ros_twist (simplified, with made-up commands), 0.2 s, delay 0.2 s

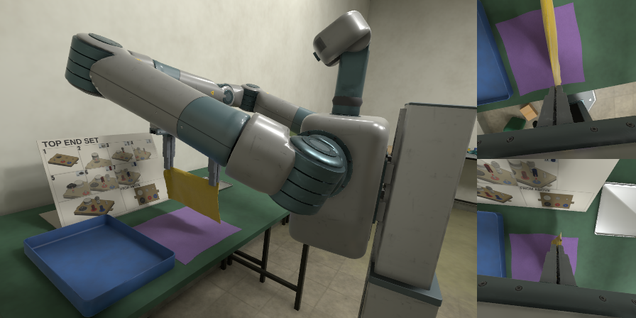R 631 -34 183, 0 0 -100, -18 -98 0, 2. L 404 8 184, 0 0 -100, -18 -98 0, 2. Base. Camera -37 682 448, 46 -86 -23, -87 -49 8

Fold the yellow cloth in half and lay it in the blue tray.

right_twist: {linear: {x: 0.001, y: 0.003, z: 0.000}, angular: {x: -0.01, y: 0.00, z: 0.00}}
right_gripper: {position: 0.000}
left_twist: {linear: {x: 0.001, y: 0.003, z: 0.000}, angular: {x: 0.00, y: 0.00, z: 0.00}}
left_gripper: {position: 0.000}
cmd_vel: {linear: {x: 0.057, y: 0.210}, angular: {z: 0.12}}
